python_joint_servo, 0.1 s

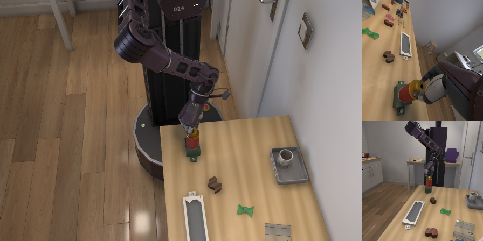R joints 98 18 -132 109 62 -81 150, 473 -103 123, 0 0 -100, 64 -77 0, 12, tips 13 22 104, 12 57 105, 6 37 55, -8 33 50, -18 33 45. Torso joints 733. Base. Camera 1114 -356 1146, -55 18 -81, 33 94 -1
arm.servo_j([1.718, 0.311, -2.297, 1.895, 1.081, -1.419, 2.613])
arm.gripper.move(0.012)
arm.move_thumb(0.013, 0.022, 0.104)
arm.move_index(0.012, 0.057, 0.105)
arm.move_middle(0.006, 0.037, 0.055)
arm.move_ring(-0.008, 0.033, 0.050)
arm.move_little(-0.018, 0.033, 0.045)
torso.move(0.733)
base.move(0.000, 0.000, 0.000)

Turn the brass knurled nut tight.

arm.servo_j([1.744, 0.168, -2.355, 1.671, 1.487, -1.429, 2.869])
arm.gripper.move(0.000)
arm.move_thumb(0.015, 0.042, 0.097)
arm.move_index(0.016, 0.036, 0.098)
arm.move_middle(0.006, 0.037, 0.053)
arm.move_ring(-0.008, 0.034, 0.048)
arm.move_little(-0.018, 0.034, 0.043)
torso.move(0.734)
